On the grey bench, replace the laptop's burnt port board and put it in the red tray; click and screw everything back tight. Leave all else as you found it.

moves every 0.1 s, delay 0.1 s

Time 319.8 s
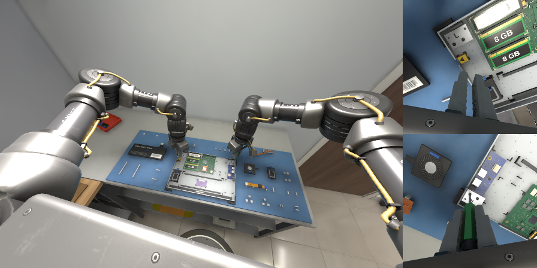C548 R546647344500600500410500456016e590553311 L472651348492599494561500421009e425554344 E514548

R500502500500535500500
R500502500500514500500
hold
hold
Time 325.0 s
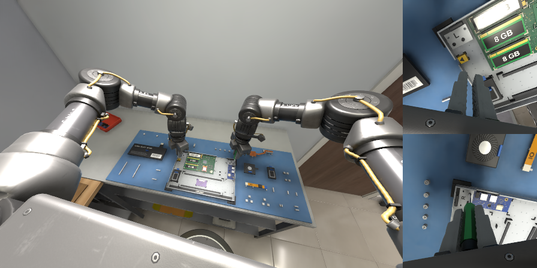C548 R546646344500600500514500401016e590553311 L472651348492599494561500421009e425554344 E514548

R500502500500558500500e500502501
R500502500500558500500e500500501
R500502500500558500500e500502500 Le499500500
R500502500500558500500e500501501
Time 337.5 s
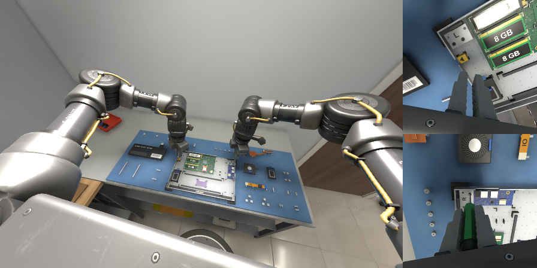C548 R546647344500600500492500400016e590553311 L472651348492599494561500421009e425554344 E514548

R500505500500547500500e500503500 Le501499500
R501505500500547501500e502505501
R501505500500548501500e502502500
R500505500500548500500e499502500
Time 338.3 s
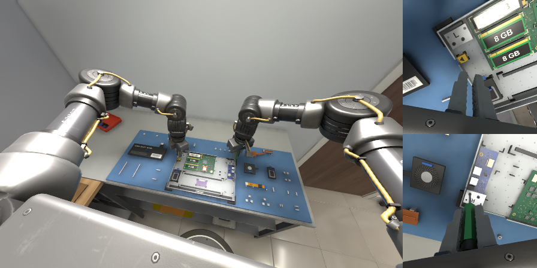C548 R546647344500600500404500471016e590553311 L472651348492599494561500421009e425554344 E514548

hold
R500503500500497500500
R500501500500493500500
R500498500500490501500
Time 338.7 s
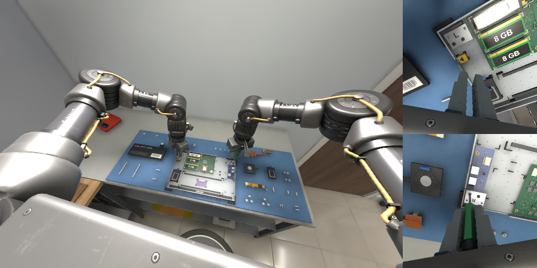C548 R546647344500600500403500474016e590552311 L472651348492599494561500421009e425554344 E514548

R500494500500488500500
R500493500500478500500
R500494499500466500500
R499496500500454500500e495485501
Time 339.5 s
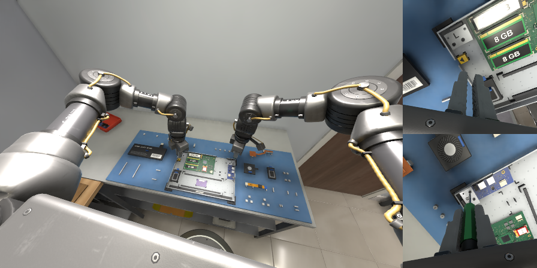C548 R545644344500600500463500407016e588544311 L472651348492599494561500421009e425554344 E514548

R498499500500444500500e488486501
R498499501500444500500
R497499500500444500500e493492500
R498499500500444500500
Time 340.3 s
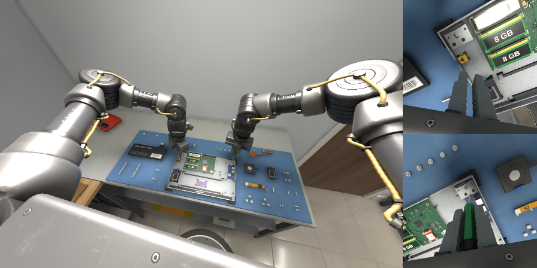C548 R544643344500600500595500469016e582538312 L472651348492599494561500421009e425554344 E514548

R498500500500444500500e500501500
R498500500500444500500e501502500
R498500500500444500500e500500500
R498500500500443500500e499499500
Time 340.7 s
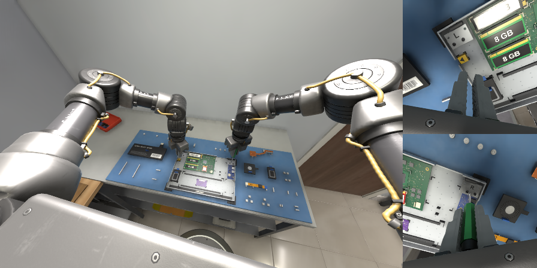C548 R543643344500600500588500547016e581537312 L472651348492599494561500421009e425554344 E514548

R498500500500444500500e499500500
R498500500500443500500e500501500
R498501500500444500500e497502501
R498502501500444500500e498503501
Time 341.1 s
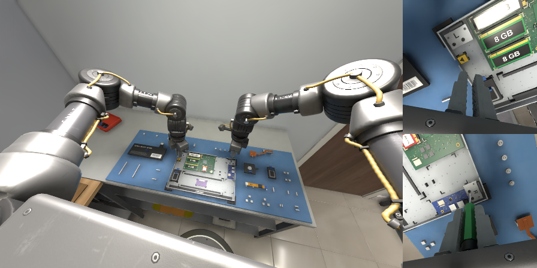C548 R542643344500600500526500596016e581538312 L472651348492599494561500421009e425554344 E514548

R499502500500444500500
R499502500500449500500
R499502500500456500500
R500502500500468500500
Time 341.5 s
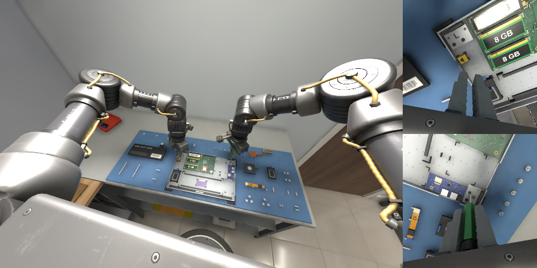C548 R541644345500600500451500587016e579537312 L472651348492599494561500421009e425554344 E514548

R500501499500481500500
R500500499500491500500
hold
hold
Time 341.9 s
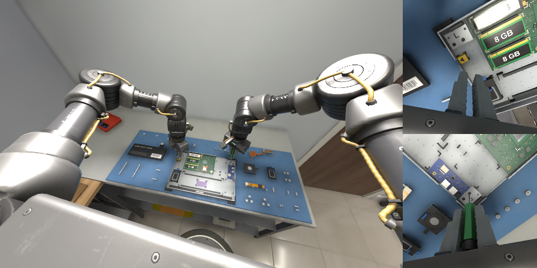C548 R541645344500600500425500567016e577535312 L472651348492599494561500421009e425554344 E514548

R500500500
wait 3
R500501500
R500502500
R501502500
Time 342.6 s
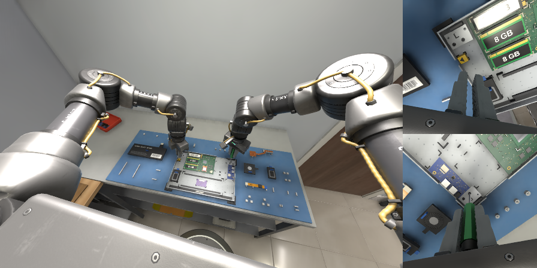C548 R541645345500600500425500566016e577535312 L472651348492599494561500421009e425554344 E514548

R501502500500503500500
R500501500500523500500
R500501500500544500500
R500501500500555500500
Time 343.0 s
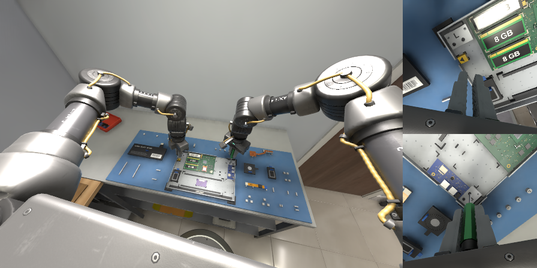C548 R541646345500600500434500575016e578537312 L472651348492599494561500421009e425554344 E514548

R500500500500557500500
R500500500500558500500
R500501500500557500500
R500501500500557500500
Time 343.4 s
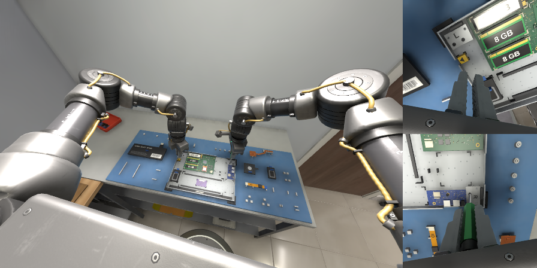C548 R541646345500600500509500600016e582543312 L472651348492599494561500421009e425554344 E514548

R500501500501557500500
R500502500501557500500
R501502500500557501500
R501503500500557501500
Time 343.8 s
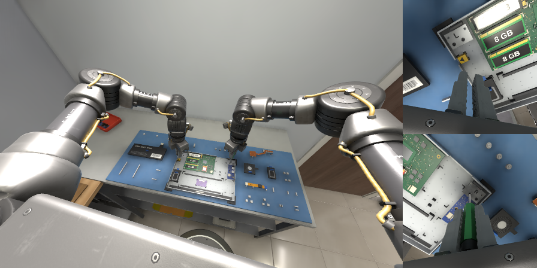C548 R541646345500600500579500561016e585550312 L472651348492599494561500421009e425554344 E514548

R500503500500556500500e501506500
R500503500500555499500
R500503500500553499500e498499500 Le500500499
R501503500500551500500
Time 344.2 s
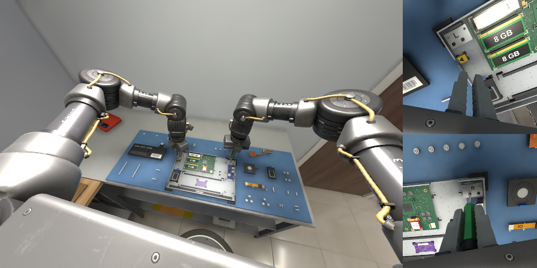C548 R541646345500600500599500484016e586553312 L472651348492599494561500421009e425554344 E514548

R501503500500551500500e500500501
R501503500500552500500e500501500 Le501498500
R500503500500551500500e499499501
R500503500500551500500
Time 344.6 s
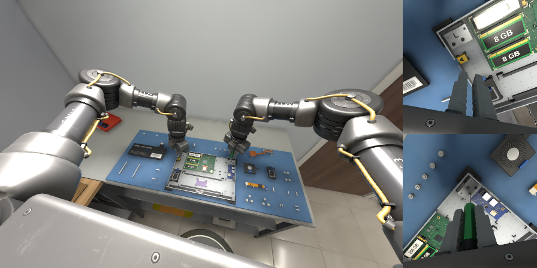C548 R541646345500600500561500421016e587553312 L472651348492599494561500421009e425553344 E514548

R500503500500551500500e499499500
R501503500500552500500
R500503500500552500500e499499500
R500503500500552500500
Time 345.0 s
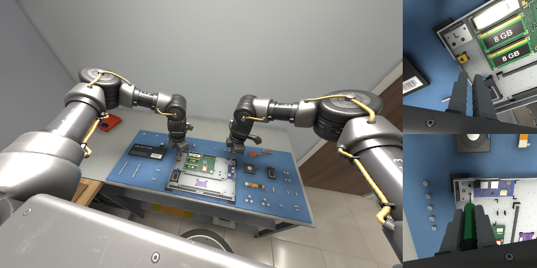C548 R541647345500600500492500400016e587553312 L472651348492599494561500421009e426553344 E514548

R500503500500552500500e499500501
R500503500500552500500e499501501
R500503500500552500500e498497501
R500503500500552500500
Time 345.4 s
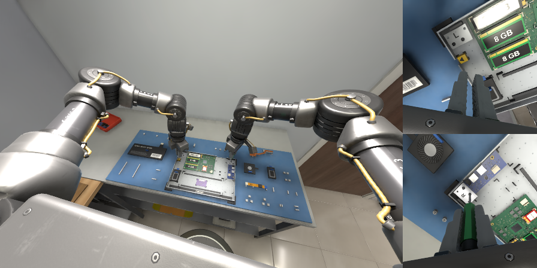C548 R541646345500600500425500433016e587553312 L472651348492599494561500421009e425553344 E514548

R500503500500548500500
R500503500500531500500e500506501
hold
R501503500500502500500
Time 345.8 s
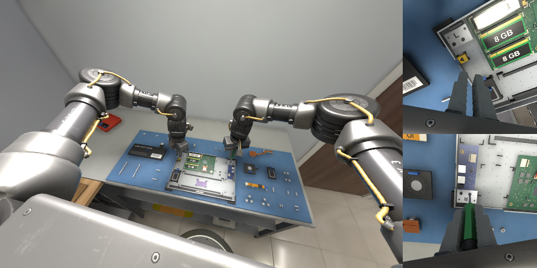C548 R541646345500600500400500490016e587555312 L472651348492599494561500421009e425553344 E514548

hold
hold
R500499500500491500500
R500496500500481500500
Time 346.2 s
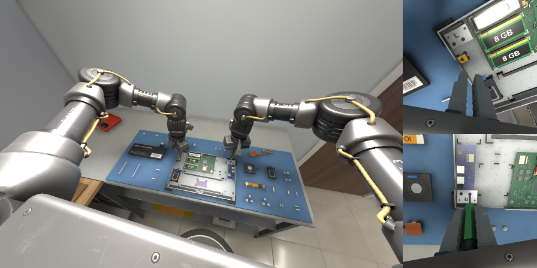C548 R541646345500600500400500493016e587554312 L472651348492599494561500421009e425553344 E514548

R500496500500465500500
R500497500500451500500
R500499499500444500500e495484501
R500500500500443500500
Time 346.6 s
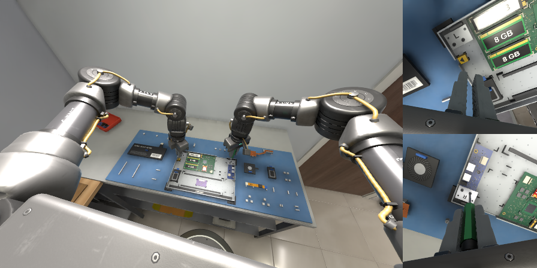C548 R541645345500600500420499440016e586549312 L472651348492599494561500421009e425553344 E514548

R500500500500443500500
R500500500500442500500
R500499500501442500500e493484500
R500499500501443500500
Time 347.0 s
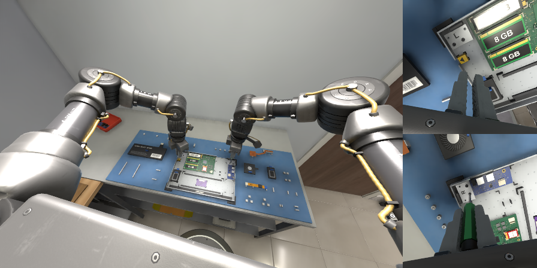C548 R541645345500600500490500401016e583544312 L472651348492599494561500421009e425553344 E514548

R500499500500443500500
R500500500500442500500
R500500500500442500500e496495500
R500499500500443500500e500500500
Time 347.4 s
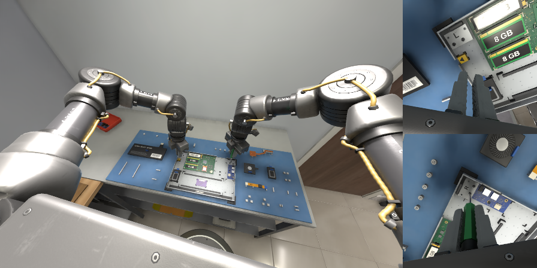C548 R541645345500600500567500425016e580539312 L472651348492599494561500421009e425553344 E514548

R500500500500442500500e502503500
R500500500500443500500e500500500
R500500500500442500500e500499500
R499499500500442500500e500499500
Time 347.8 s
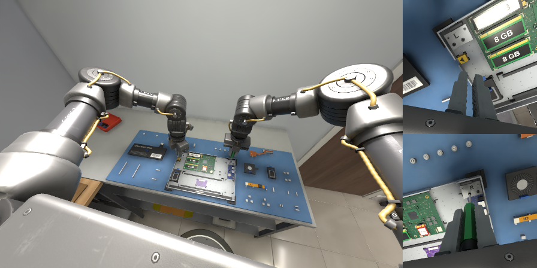C548 R541645345500600500599500488016e580540312 L472651348492599494561500421009e425553344 E514548

R499500499500442500500e501501500
R500500499500442500500e501501500
R500500500500443500500e500500500
R500500500500443501500e498498500
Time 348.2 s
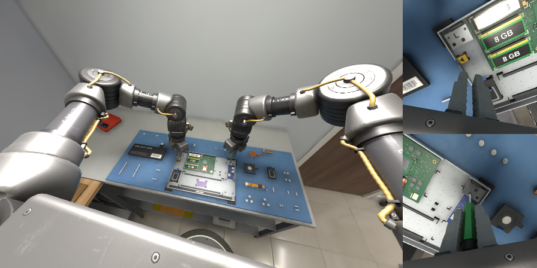C548 R541645345500600500575500566016e580540312 L472651348492599494561500421009e425553344 E514548

R500500500500443500500e500500500
R500500499500446500500
R500501499500466500500e500500500
R500501500500486500500
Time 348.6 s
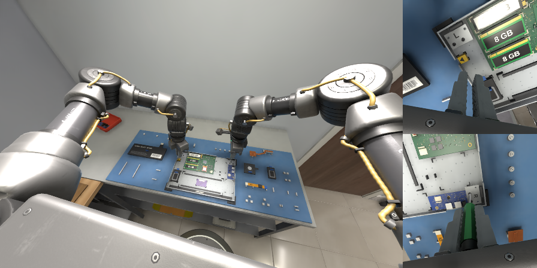C548 R541646345500600500498500600016e580539312 L472651348492599494561500421009e425553344 E514548

R500503500e504507500
R500503500e505508500
hold
hold
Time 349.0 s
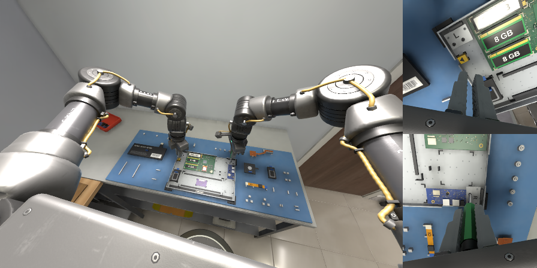C548 R541646345500600500492500600016e581541312 L472651348492599494561500421009e425553344 E514548

hold
hold
hold
R500502500500507500500
R500502500500518500500
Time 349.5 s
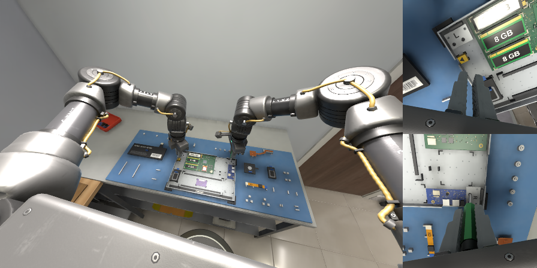C548 R541646345500600500492500600016e581541312 L472651348492599494561500421009e425553344 E514548

R500502500500535500500
R500502500500549501500
R501503501500556501500
R500503500500557501500
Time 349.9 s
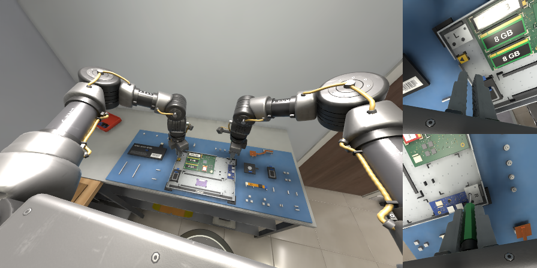C548 R541646345500600500537500593016e583545312 L472651348492599494561500421009e425553344 E514548

R500503500500559500500
R500503500500559500500
R500502501500559500500
R501502500500558500500e502506500
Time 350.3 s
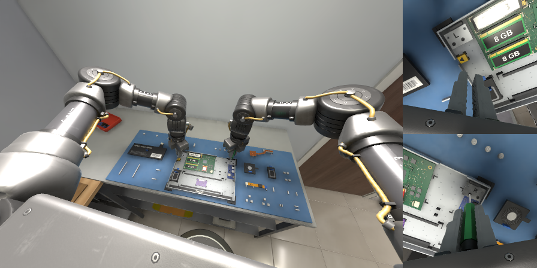C548 R541646345500600500593500536016e586551312 L472651348492599494561500421009e425553344 E514548

R501502500500558501500e502501501
R501502500500559500500e501500500 Le501500500
R500502500500559500500e499499501
R500503500500558500500e500501500
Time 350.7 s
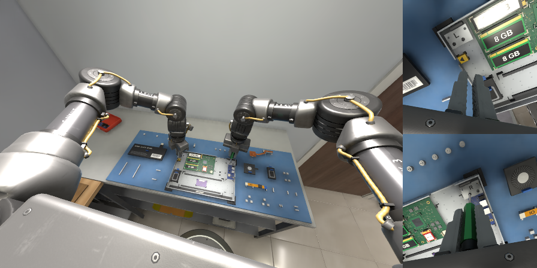C548 R541647345500600500589500455016e586553312 L472651348492599494561500421009e425553344 E514548

R500503500500558500500e500502501
R500502500500558500500e501505500
R501502500500558500500e500500501
R501502500500558500500
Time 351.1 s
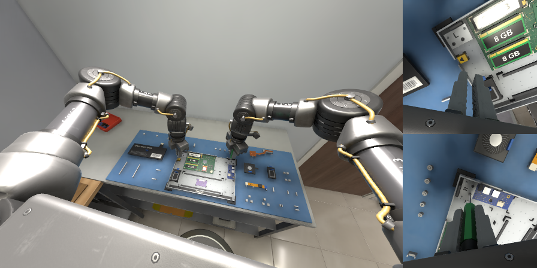C548 R541646345500600500527500404016e586553312 L472651348492599494561500421009e425553344 E514548

R501502500500558500500e500501501
R501503500500558500500e500501500
R500503500500558500500e499500500
R500502500500558500500e499499501
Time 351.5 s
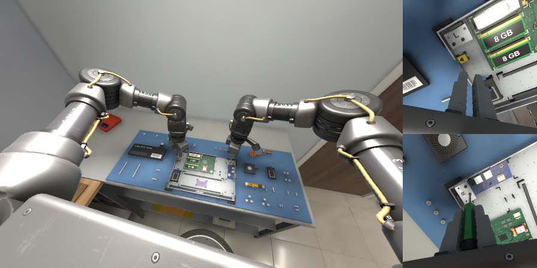C548 R541647345500600500447500415016e587553312 L472651348492599494561500421009e426553344 E514548

R500502500499558500500e498500501
R500502500500554500500
R500502500500535500500
hold
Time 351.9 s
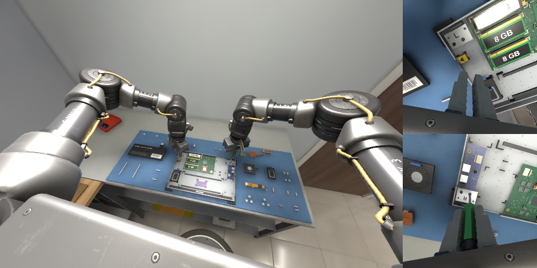C548 R541647345500600500402500481016e586554312 L472652348492599494561500421009e426554344 E514548

hold
R500502500500500500500
hold
hold
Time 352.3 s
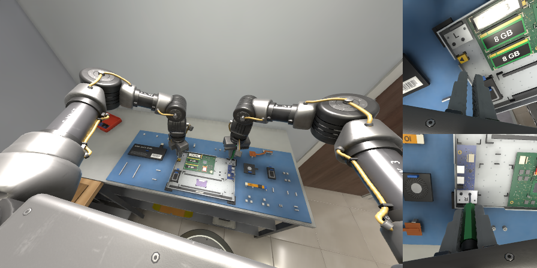C548 R541647345500600500400500493016e587555312 L472652348492599494561500421009e426554344 E514548

R501499500500492500500
R501496500500482500500
R501496500500465500500
R500497500500451500500e496485501
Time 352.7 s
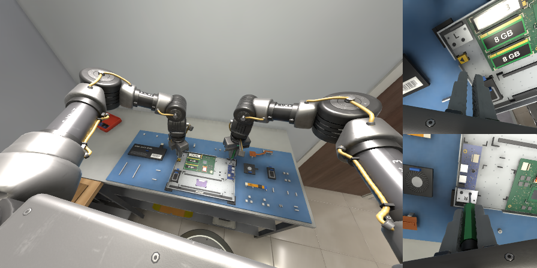C548 R541646345500600500403500476016e587554312 L472652348492599494561500421009e425554344 E514548

R499499500500443500500
R500499500500443500500
R500499500500443500500e494484500
R500500500500442500500
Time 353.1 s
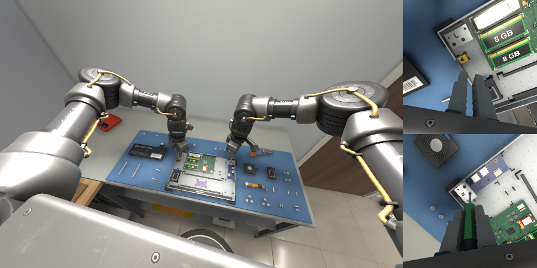C548 R541645345500600500459500409016e584546312 L472651348492599494561500421009e425553344 E514548

R500500499500442500500
R500499500500443500500e492483500
R500499500500443500500
R500500500500442500500e496492500
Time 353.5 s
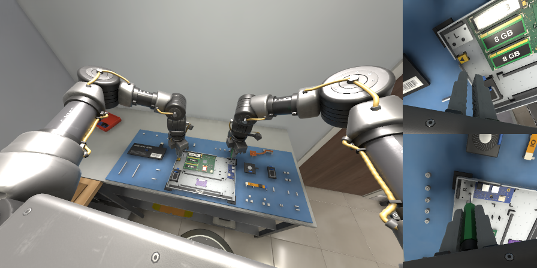C548 R541645345500600500540500408016e580540312 L472651348492599494561500421009e425553344 E514548

R500500500500442500500e500500500
R500500500500442500500
R500500500500443500500e500500500
R499500500500443500500e503503500
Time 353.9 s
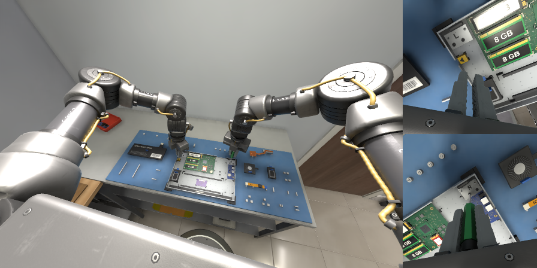C548 R541645345500600500595500468016e580539312 L472651348492599494561500421009e425553344 E514548

R499500499500442500500
R500499500500442500500e500499500
R500499500500442500500
R500501500500442501500e501501500
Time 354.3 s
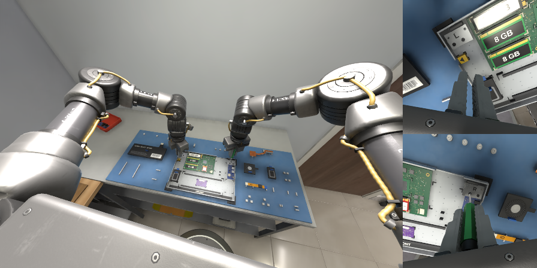C548 R541645345500600500592500539016e580539312 L472651348492599494561500421009e425553344 E514548

R500500500500443501500e503503500
R500500499500442500500e502503500
R501499499500442500500e500500500
R500500499500446500500e499499500
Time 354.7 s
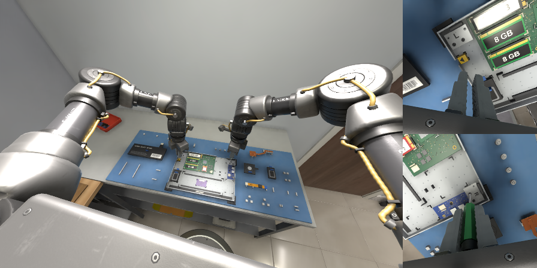C548 R541645345500600500533500594016e580540312 L472651348492599494561500421009e425553344 E514548

R500501500500466500500e501501500
R500502500500486500500e503505500
R500503500
R500503500
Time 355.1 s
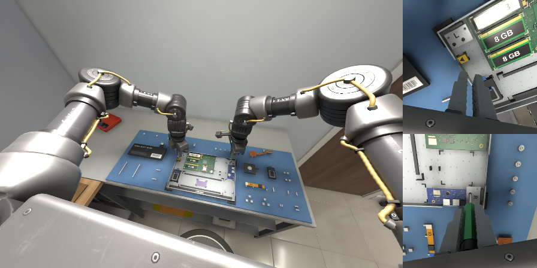C548 R541646345500600500492500600016e581540312 L472651348492599494561500421009e425553344 E514548

hold
hold
R500502500500508500500
R500502500500518500500
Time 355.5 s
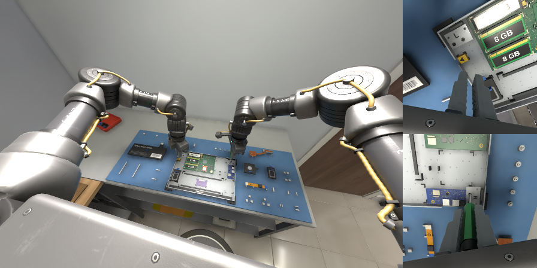C548 R541646345500600500493500600016e581541312 L472651348492599494561500421009e425553344 E514548

R500502500500534500500
R500503500500549500500
R500503500500556501500
R501503500500558501500
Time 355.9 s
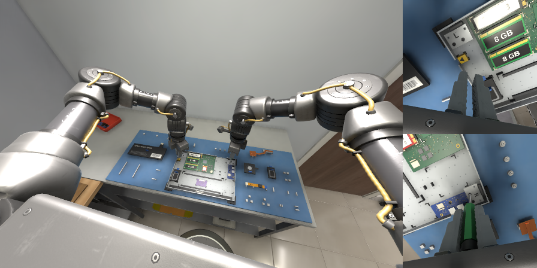C548 R541646345500600500554500584016e583546312 L472651348492599494561500421009e425553344 E514548

R500502500500559500500
R500502500500559500500
R500503500500558500500
R501503500500558500500
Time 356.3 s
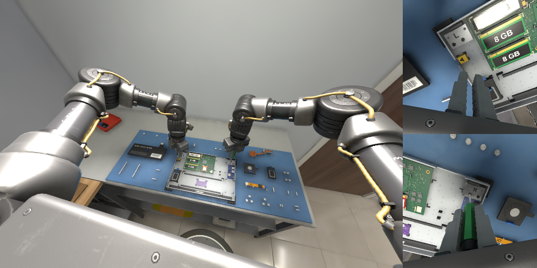C548 R541646345500600500597500526016e585551312 L472651348492599494561500421009e425553344 E514548

R501503500500558501500e503504500
R501503500500559501500e501496500
R500502500500559500500e499497500
R500502500500559499500e498500500
